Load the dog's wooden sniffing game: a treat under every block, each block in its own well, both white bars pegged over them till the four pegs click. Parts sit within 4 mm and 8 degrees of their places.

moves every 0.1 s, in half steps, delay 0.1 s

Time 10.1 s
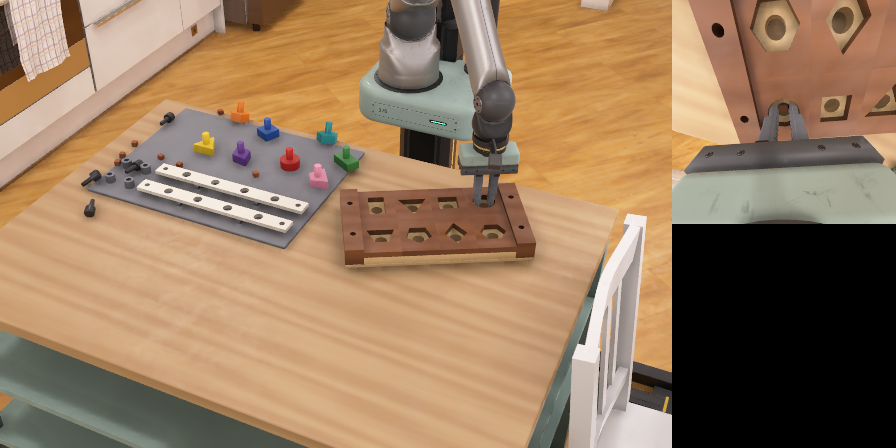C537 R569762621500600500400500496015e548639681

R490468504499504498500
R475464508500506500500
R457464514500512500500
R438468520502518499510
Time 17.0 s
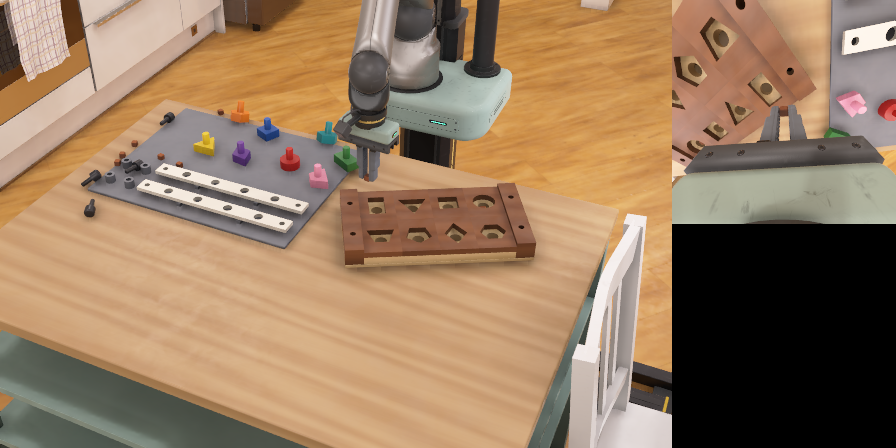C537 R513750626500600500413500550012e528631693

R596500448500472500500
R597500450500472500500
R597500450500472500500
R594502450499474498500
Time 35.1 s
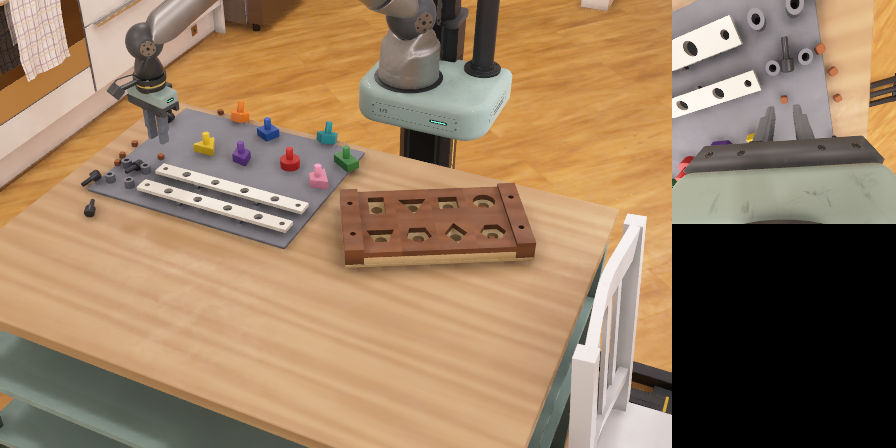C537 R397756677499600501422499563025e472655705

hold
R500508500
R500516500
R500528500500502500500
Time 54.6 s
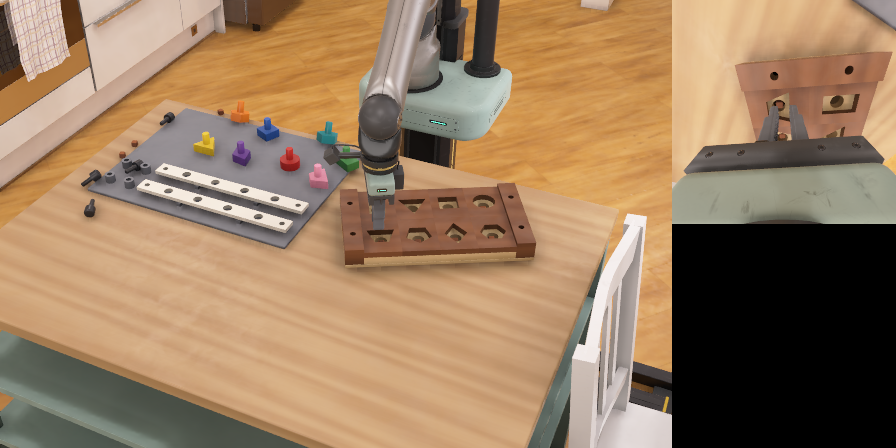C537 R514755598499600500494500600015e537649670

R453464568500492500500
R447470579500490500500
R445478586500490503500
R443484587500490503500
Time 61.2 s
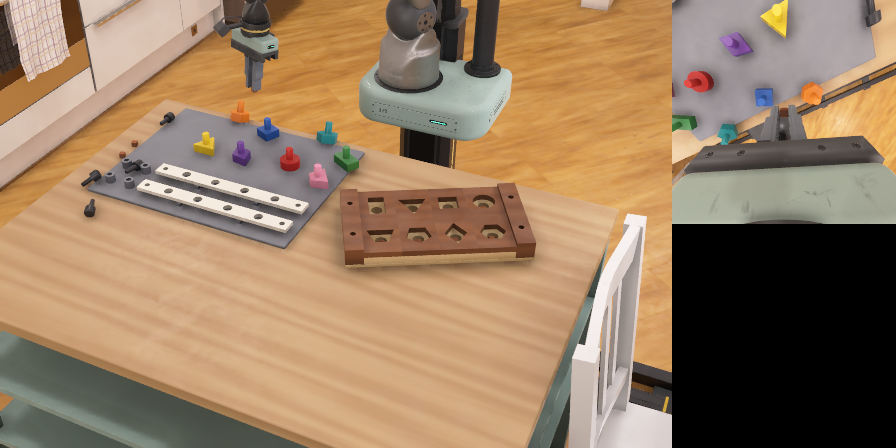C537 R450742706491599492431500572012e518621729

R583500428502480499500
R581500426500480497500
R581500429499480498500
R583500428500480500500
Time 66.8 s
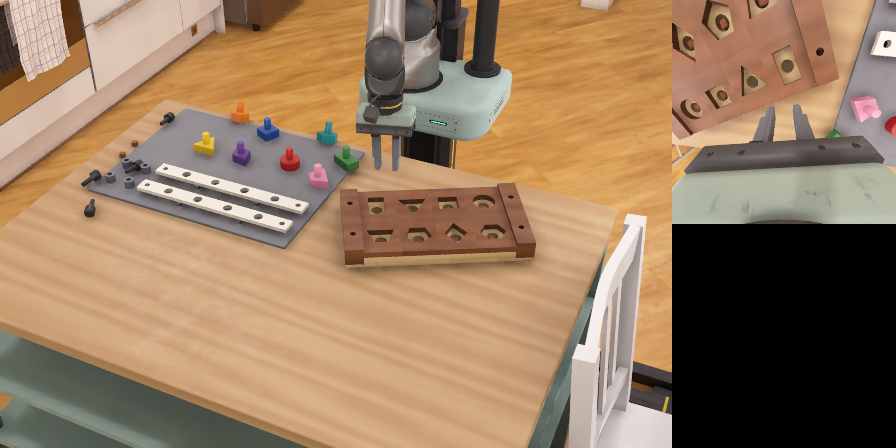C537 R517748634504599489405507529025e526626703

R402500543505530496500
R401500544505530496500
R399500546503528497500
R402500543502528496500
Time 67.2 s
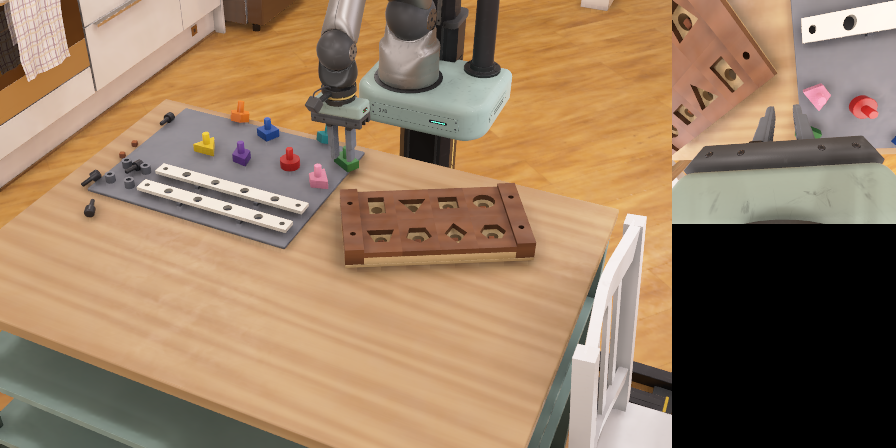C537 R496748644504600491414508550025e520626707

R402502543503530495500
R401502544505530496500
R401500544503528497500
R401500544503530497500
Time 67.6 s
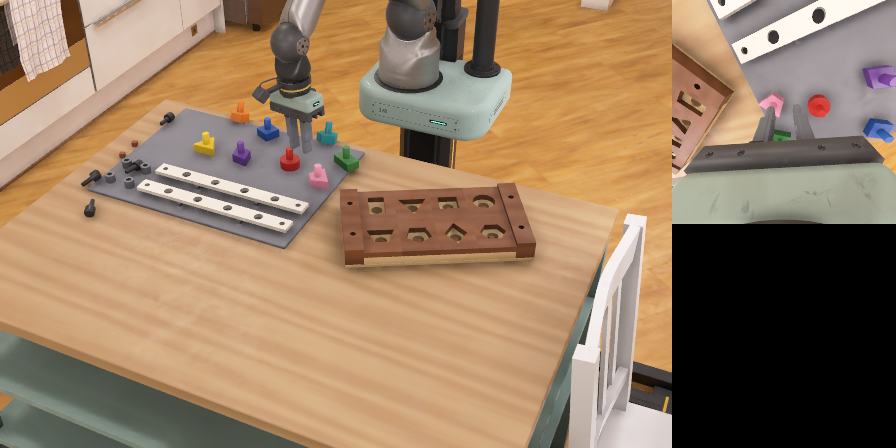C537 R474748654506600492428510568025e513627709

R402500546505530496500
R401500544505530496500
R401500544503530497500
R402500543503528497500
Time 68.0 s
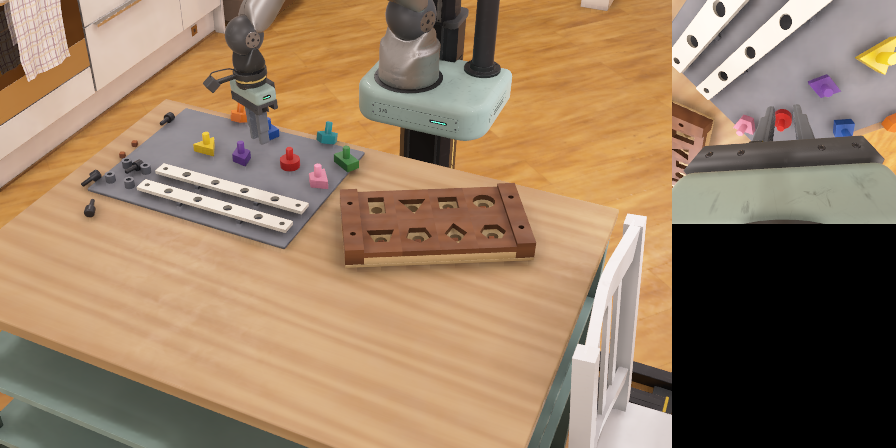C537 R452748663507600493445510583025e503630709

R402500543504528499500
R401502544504530499500
R401502544505530496500
R401500544505530496500
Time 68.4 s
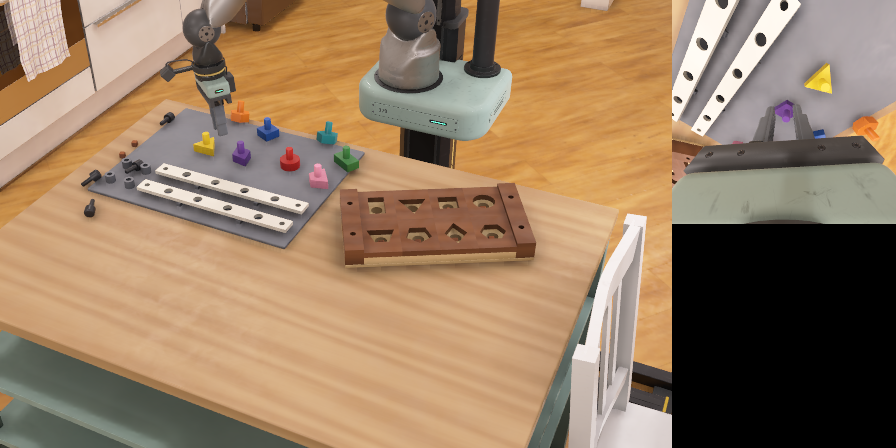C537 R430748673508600494466508594025e493636708

R402500543504528499500
R402502543504528499500
R402510543503530497500
R403516545503530497500
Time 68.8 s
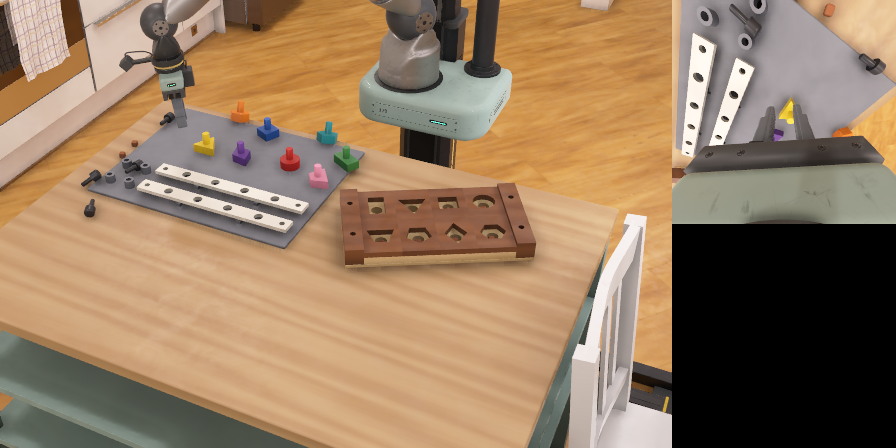C537 R408748682510599496487505599025e480645708

R407522542504528499500
R412528540504526499500
R424528535504522499500
R439524527503518500500
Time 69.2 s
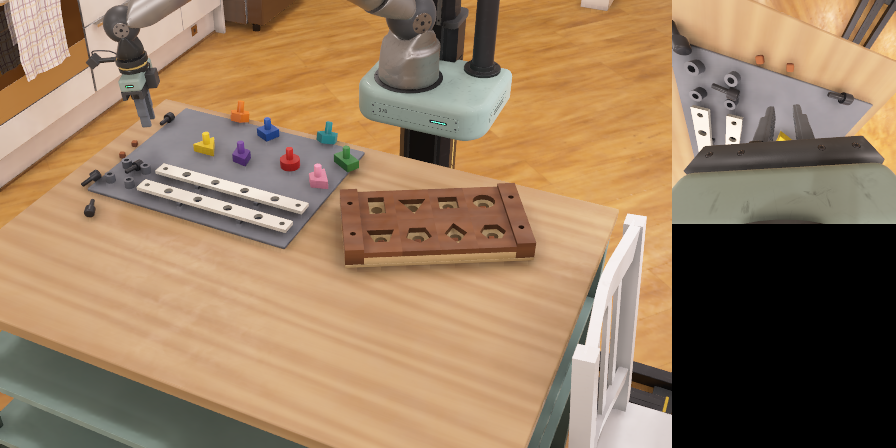C537 R388754691511599497508502600025e466660709

R461518516501512502500
R477510510500506500500
R490504504500502500500
hold
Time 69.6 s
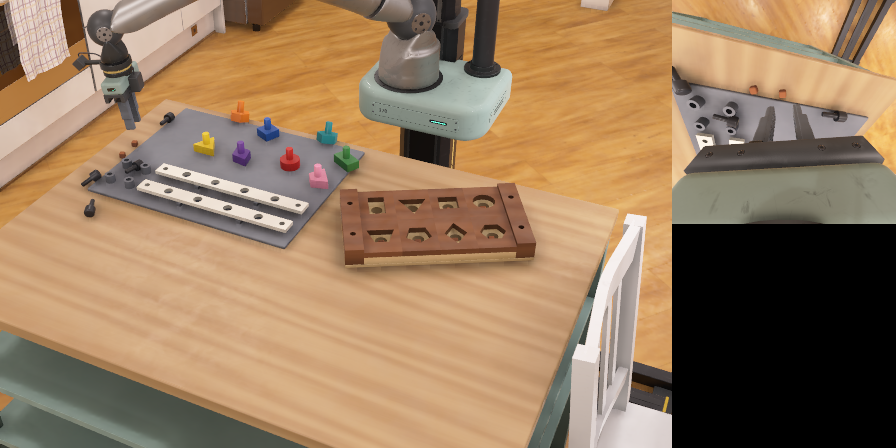C537 R380757695511599497516501599025e459670711

hold
hold
R500506500
R500514500
R499528498501502502500
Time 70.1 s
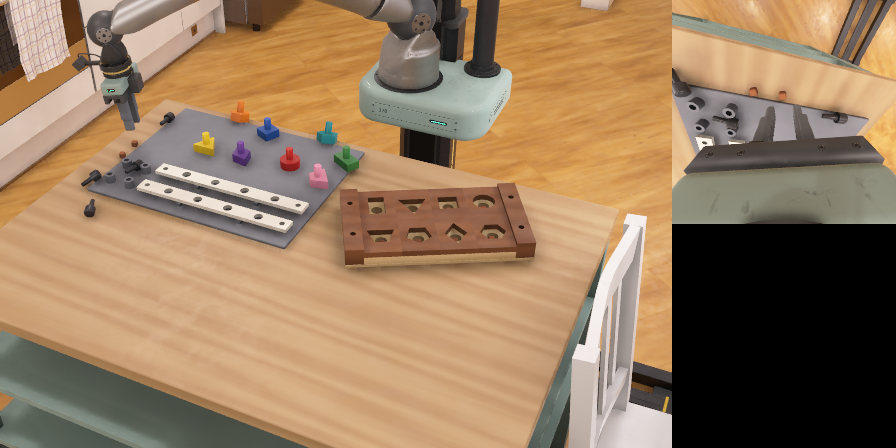C537 R380758695511599497516501599025e459671711

R500536497
R500538497500502500500
R499534498500502500500
R499526498
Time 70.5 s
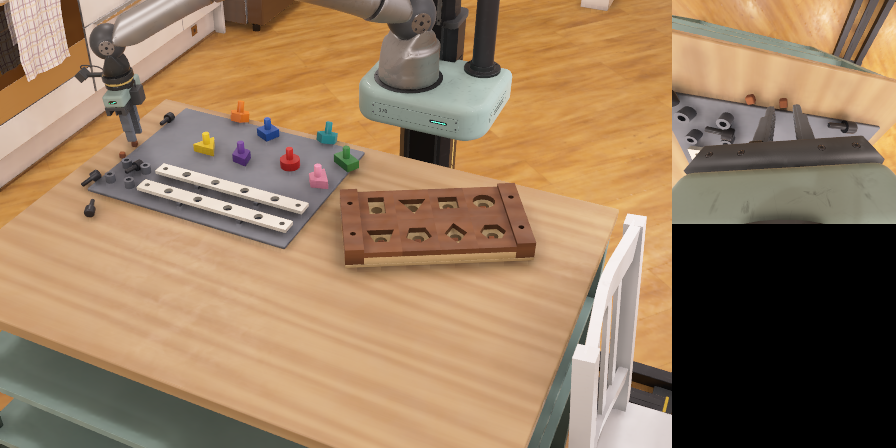C537 R380765694510599497517501598025e457674710

R500514500
R500504500
R500502500
R500500500500500500485
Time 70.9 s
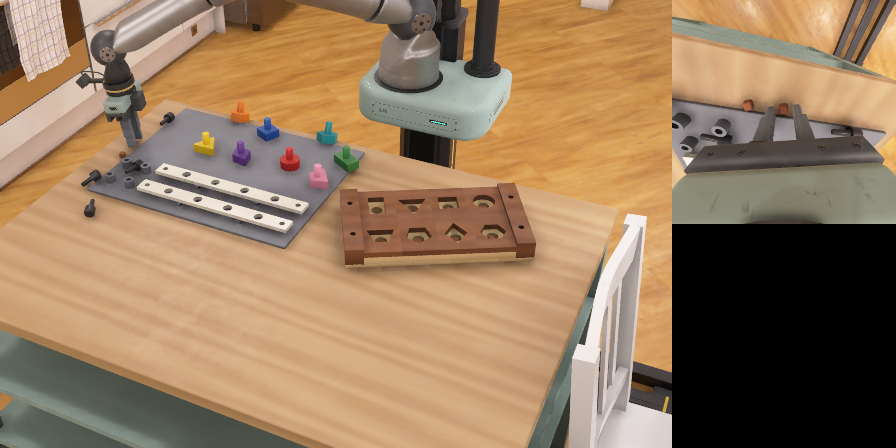C537 R380768694510599498518501598025e457676709

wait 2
R500500500
hold
R500496500500500500497
R500492500
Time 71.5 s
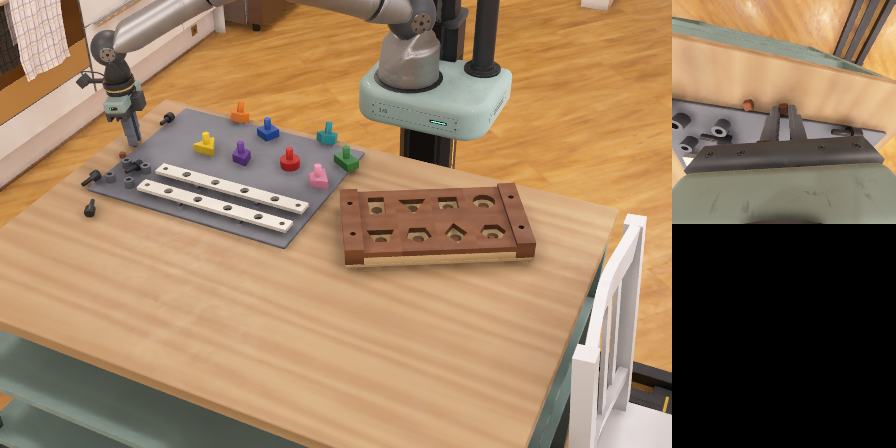C537 R380768694510599498518501598012e457676709

R504482499500498500500
R512472495500496500500
R524460487500492500500
R540454479501486502500
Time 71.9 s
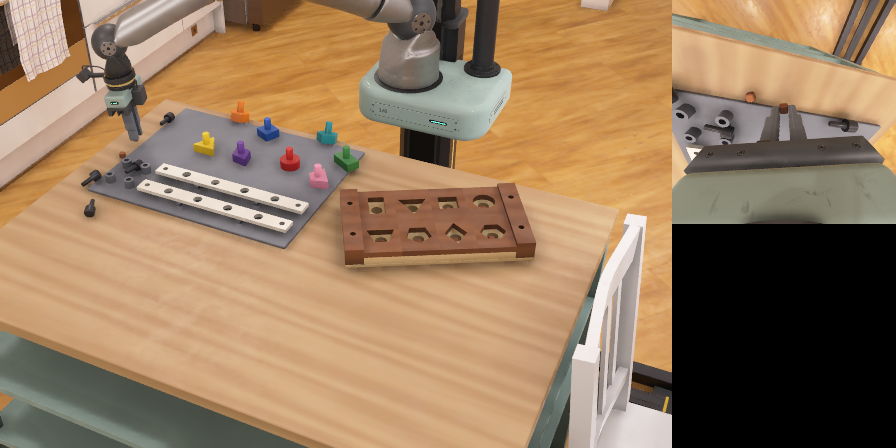C537 R382763694510599498516501599012e458673709

R559450470500480503500
R573452465498476501500
R583460462500474500500
R588468455501470502500
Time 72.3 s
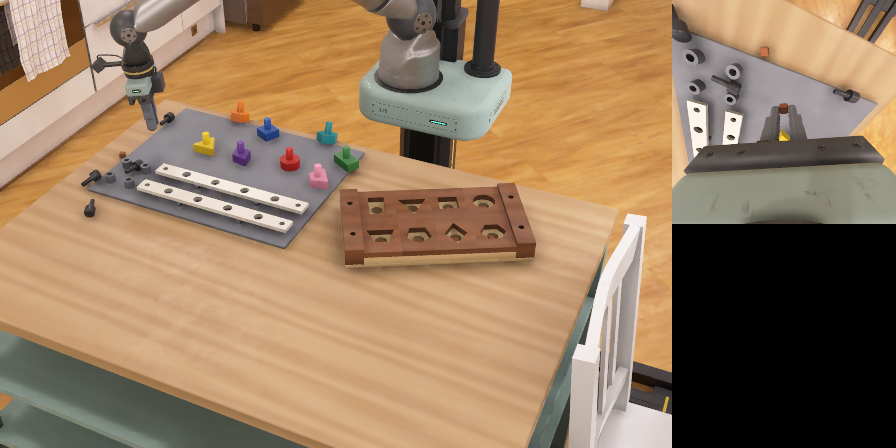C537 R395753687509600499500501600012e468658707

R592478454501468502500
R595490454500468500500
R595496454500468500500
R597498450500468500500
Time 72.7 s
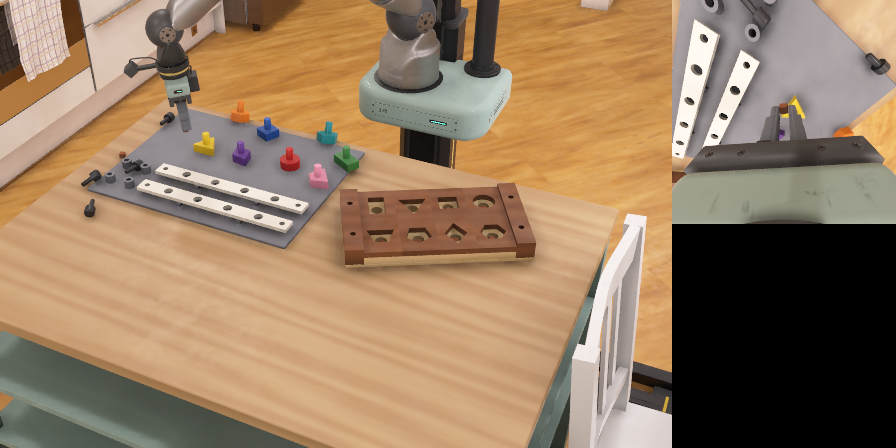C537 R416749677507600501476501597012e482645705

R595500451501468502500
R597500453501468502500
R598500451500468500500
R597500453502468499500
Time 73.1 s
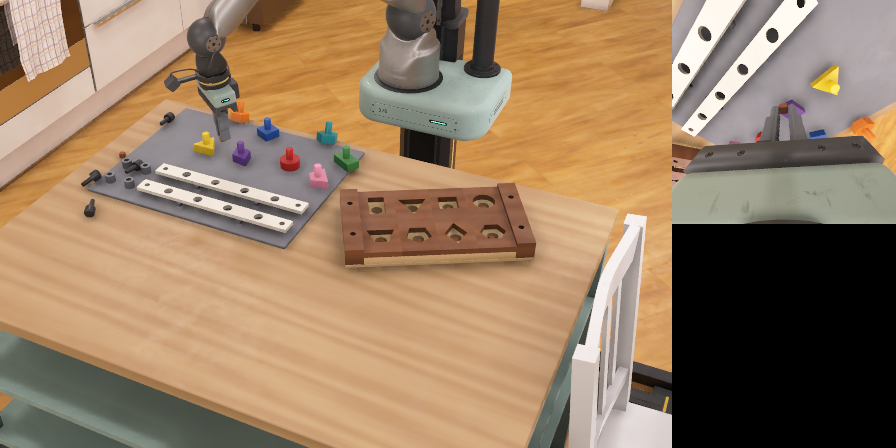C537 R437749666505600503453500588012e495637703

R595500451502466499500
R597500453500466500500
R597500453500468500500
R597500453502468499500
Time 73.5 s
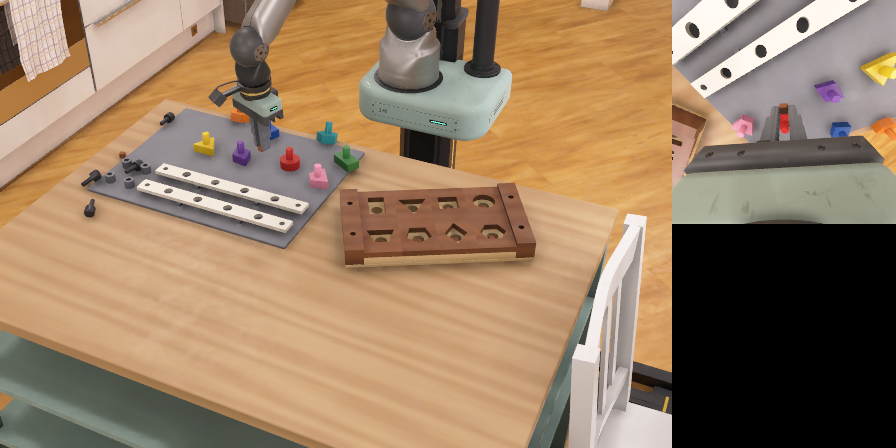C537 R459749656504600505432499573012e505633702

R597500453502468499500
R597498453502468499500
R597498453502468499500
R595500451502468499500
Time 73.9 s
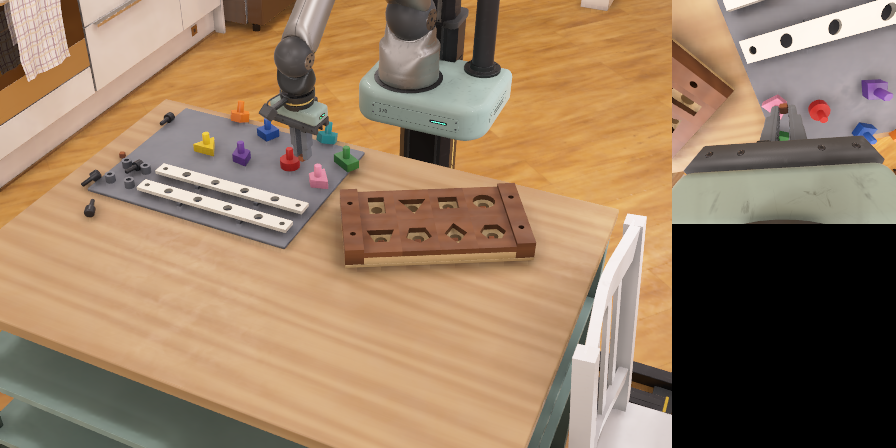C537 R480749646503600507416499554012e513631700

R597502453502468499500
R597502453502468499500
R597500453502466499500
R595502451502466499500
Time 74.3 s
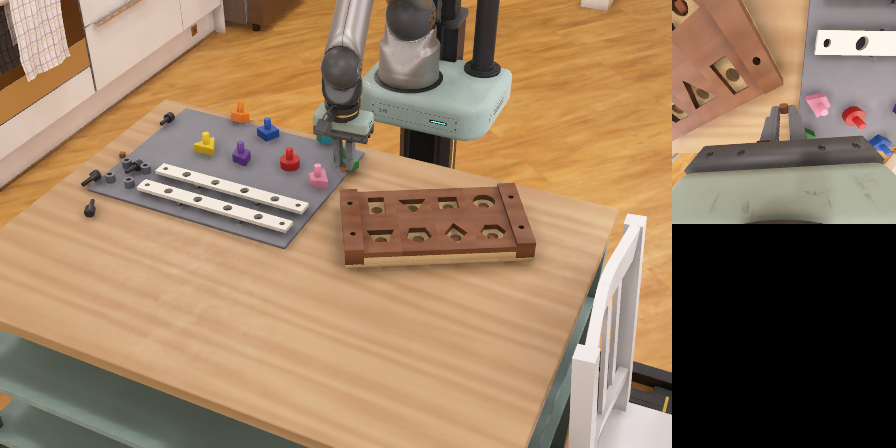C537 R502749636502600509405499532012e520631696

R595506451503468497500
R594508452503470497500
R585514460502472499500
R572520466502476499500
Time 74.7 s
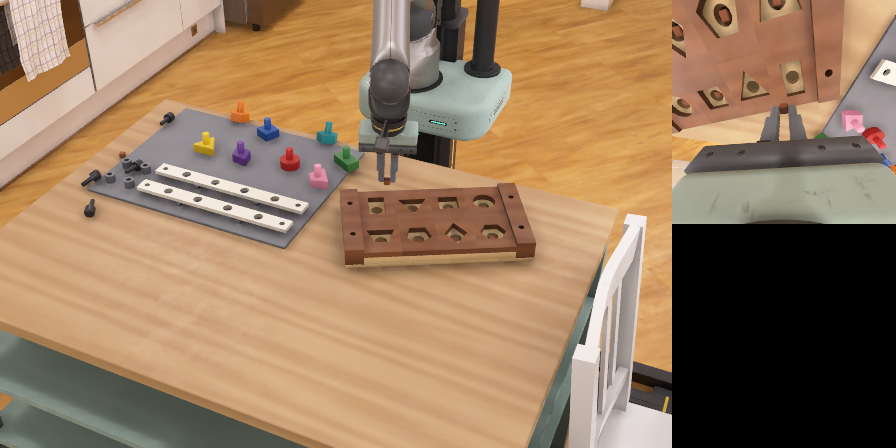C537 R522750625500599512400499508012e525634689

R551524474502482499500
R531524484502490499500
R513516494499496498500
R503512497
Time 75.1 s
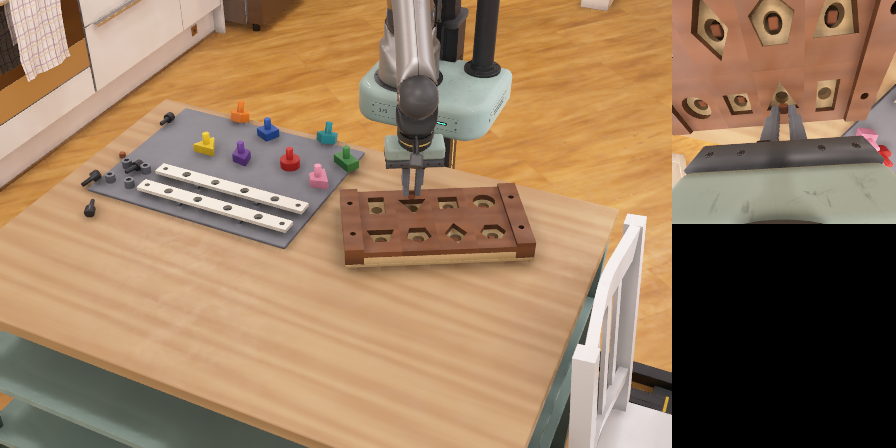C537 R532755621500599513400500497012e529638682

R500506500
hold
hold
R501502502
R501506502501498502500
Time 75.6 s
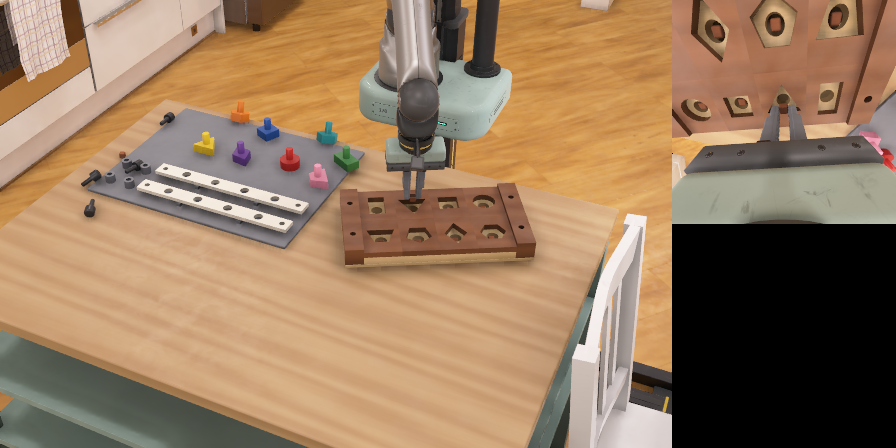C537 R532756620500599512400500497012e529639681

R501512502
R501516502
R500514503
R500510500
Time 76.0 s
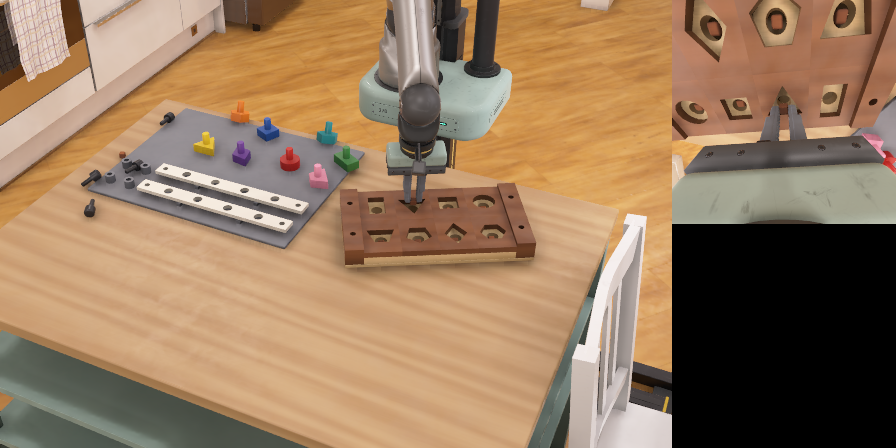C537 R533759621499599513400500496012e529640680

hold
R499502498500500500503
hold
hold
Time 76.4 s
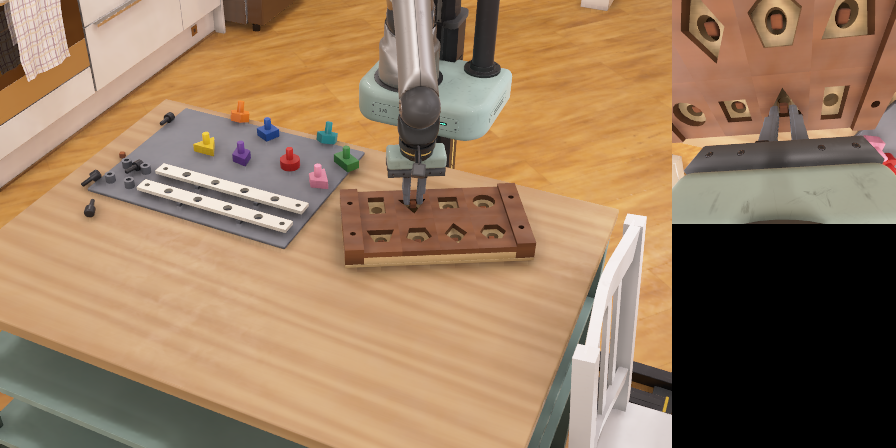C537 R533760621499599513400500496015e529640679

hold
hold
R500496500
R498490501
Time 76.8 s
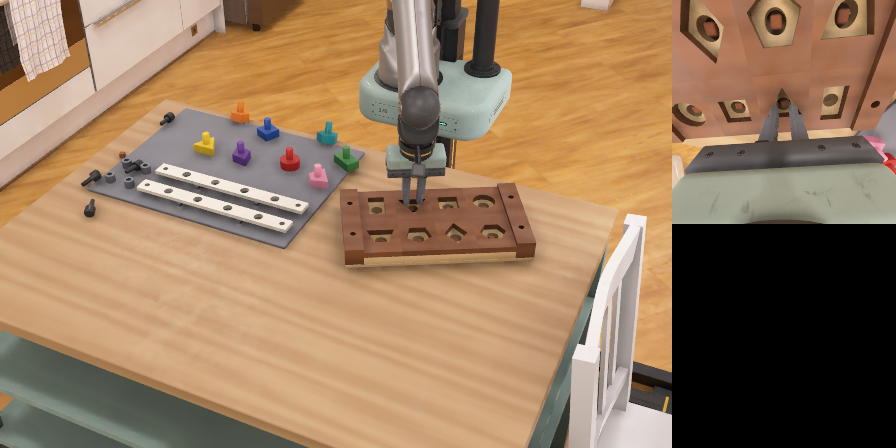C537 R533760621499599513400500496015e529640679

R497484503500502500500
R490478506500504500500
R472474511498508501500
R454474517498514501500
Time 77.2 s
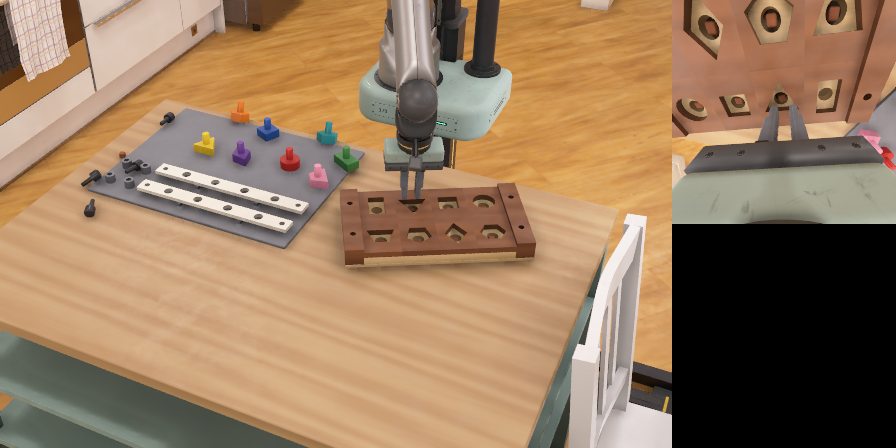C537 R531756622499599512400500498015e529639682

R433480527497520500500
R416486534497526500500
R405490538498528501500
R402494540498530501510
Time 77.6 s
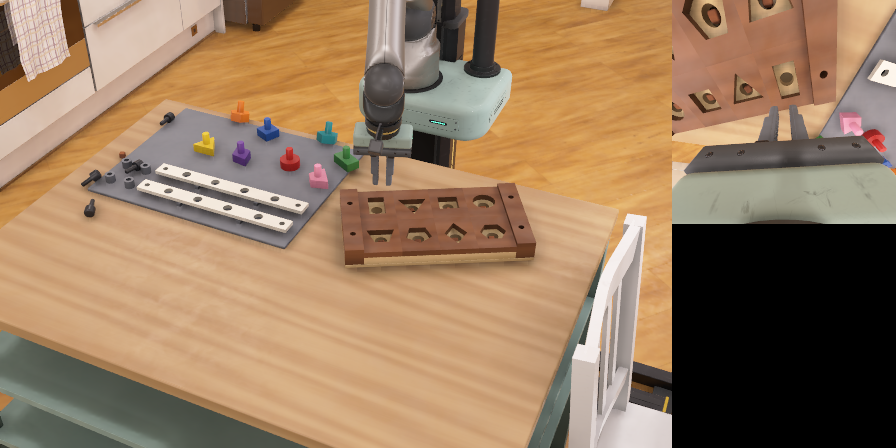C537 R515752628501599510401499515015e524634688

R401496542498530501500
R398498541500530500500
R400500540500530500500
R400500540498530501500
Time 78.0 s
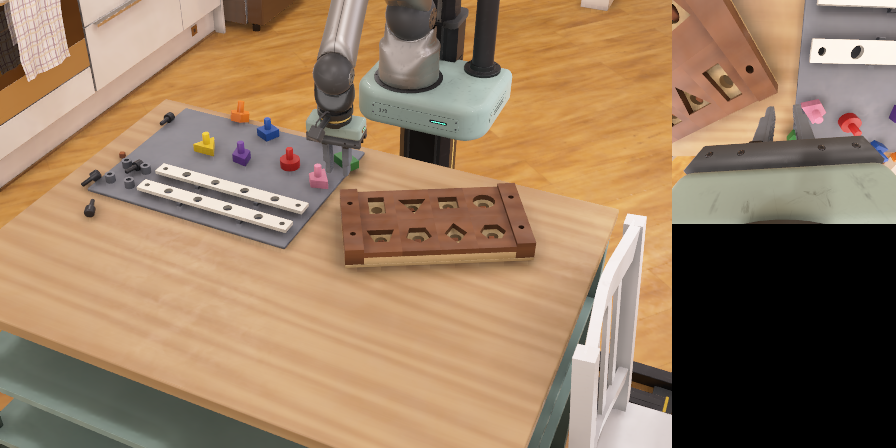C537 R493751637503600509407499537025e517633693

R400500540498530501500
R400500540498532501500
R400500540498532501500
R401500539499530498500
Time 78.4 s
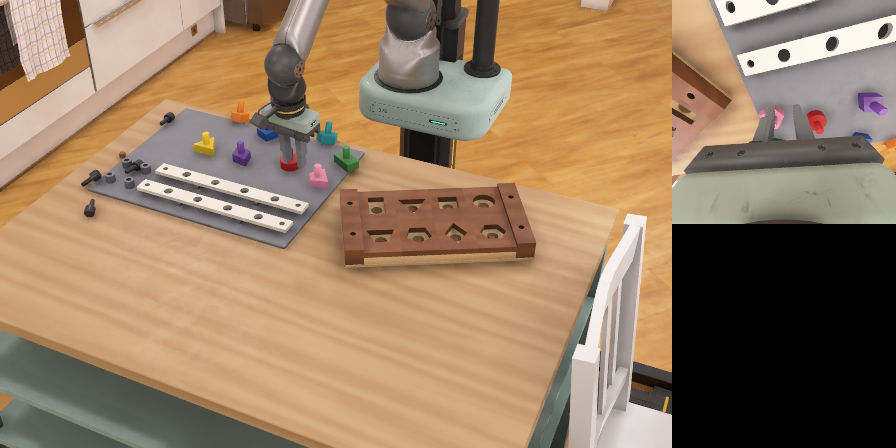C537 R471751645504600507418499558025e510634696

R402502540499530498500
R398500541500530500500
R400500540500530500500
R400500540500530500500
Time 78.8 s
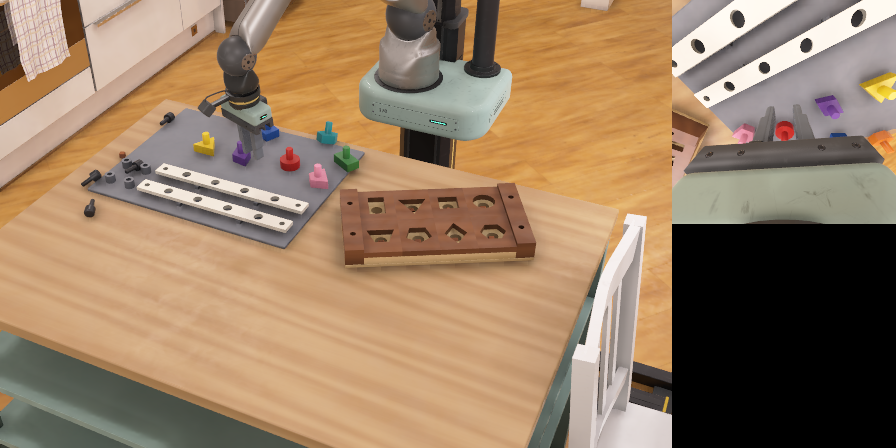C537 R448751654507600506434500575025e500637698

R401500542500530500500
R400500540500530500500
R400502540500530500500
R401500542500530500500
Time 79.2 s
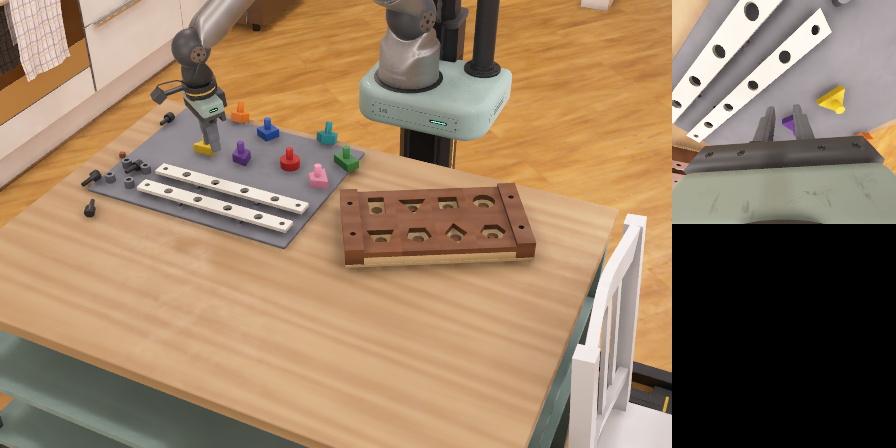C537 R426751663508600504453501588025e489643699

R401500539500530500500
R400502540500530500500
R401506539500530497500
R402508540500530497500
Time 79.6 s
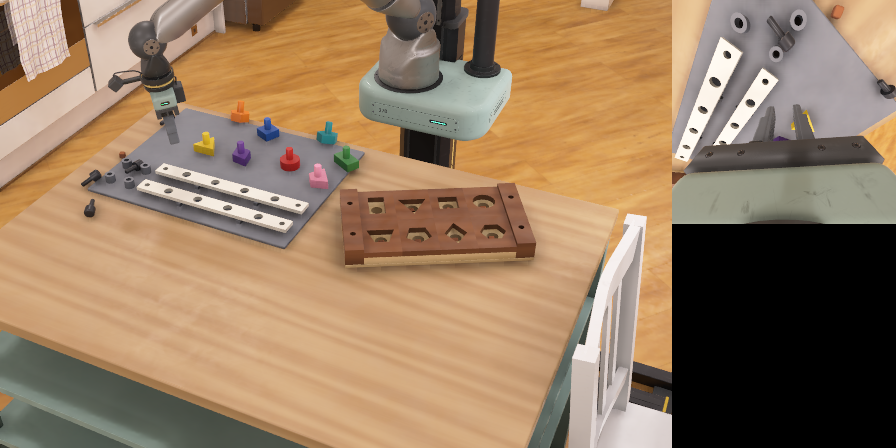C537 R404751672510599502474501597025e476653700

R404514539500530500500
R408518538500528500500
R419520531502524499500
R435518525502520499500
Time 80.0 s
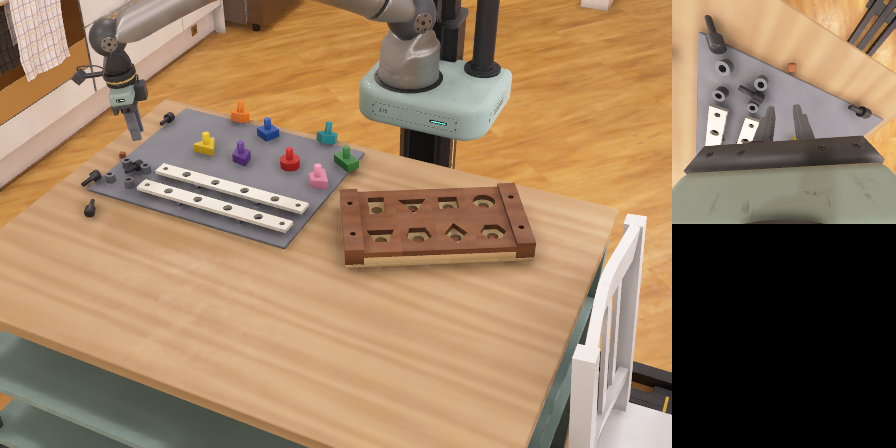C537 R384755680512599500496501600025e462670704

R458510516500514500500
R477504510
R490502504498502501500
R496502501
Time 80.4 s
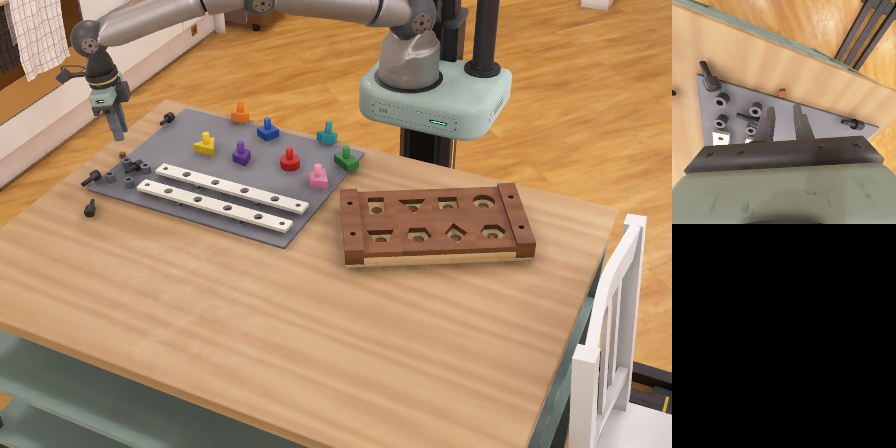C537 R375757683513599499505500600025e454684707

hold
hold
R499502498
R499506498
R499514496501502502500
